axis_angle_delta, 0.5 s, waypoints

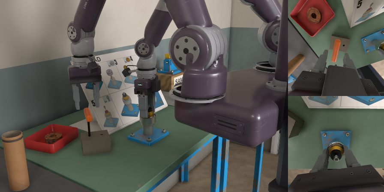R 382 60 97, -1 -1 -100, 38 -92 0, 47. L 435 266 160, 0 -1 -100, -41 -91 1, 50. Base. Camera -374 733 456, 72 -63 -29, -66 -75 -2

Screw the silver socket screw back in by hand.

right position: 0.0 0.0 1.4; rotation: 0.41 -0.33 -0.85 0.6; gripper: 5.0
left position: 0.0 -0.1 0.0
base: 0.0 0.0 0.0
